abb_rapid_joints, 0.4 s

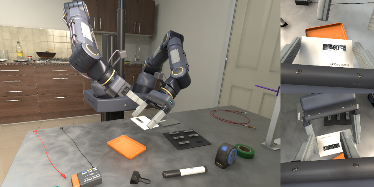R joints 15 32 -6 84 37 70 65, 534 -224 169, 16 76 -63, 98 -21 -1, 48. L joints -26 67 -2 62 42 47 83, 557 -212 99, -3 -77 -64, -100 6 -2, 99. Torso joints 472. Camera 1005 -535 342, -80 55 -26, 56 83 4
T_ROB_R: MoveAbsJ [15.0,32.4,-5.8,83.7,37.1,69.8,65.4], vmax, fine, tool0;
T_ROB_R: g_MoveTo 47.9;
T_ROB_L: MoveAbsJ [-26.0,66.8,-2.0,62.2,42.1,47.2,83.3], vmax, fine, tool0;
T_ROB_L: g_MoveTo 99.0;
Set_torso [471.7];

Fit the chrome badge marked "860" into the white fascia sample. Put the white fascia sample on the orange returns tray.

T_ROB_R: MoveAbsJ [19.8,30.4,-7.6,74.8,35.2,82.2,66.6], vmax, fine, tool0;
T_ROB_R: g_MoveTo 68.8;
T_ROB_L: MoveAbsJ [-31.8,70.7,-0.3,66.2,48.9,25.0,86.9], vmax, fine, tool0;
T_ROB_L: g_MoveTo 89.1;
